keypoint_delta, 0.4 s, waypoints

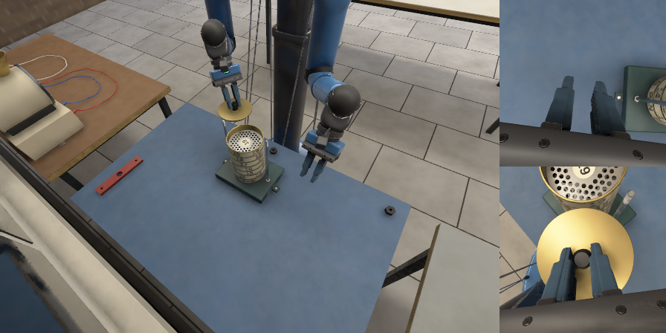R -97 547 668, 18 88 -43, -92 -1 -40, 21. L 129 594 392, -32 86 -38, -76 0 65, 24. Base. Camera 800, -6 81 59, 100 8 0

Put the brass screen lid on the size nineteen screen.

R535469423497499502539499513 L500500500 B500500500
